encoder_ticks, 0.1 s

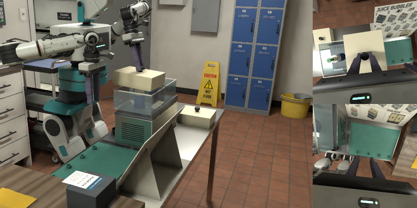R joints 108 84 -94 127 100 -100 45, 330 -356 272, 1 0 -100, -1 -100 0, 40. L joints 125 -3 -99 84 110 -80 84, 433 -102 374, 29 -5 -96, -2 -100 4, 31. Torso joints 361. Base. Camera 1041 -1440 687, -34 88 -32, 93 37 3
3278,2998,978,3491,3183,915,2556,40,3475,2014,927,3003,3297,1134,3001,31,361,0,0,2048

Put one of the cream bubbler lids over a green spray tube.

3278,2998,978,3491,3183,915,2556,40,3472,2013,925,3006,3294,1137,3004,10,362,0,0,2048
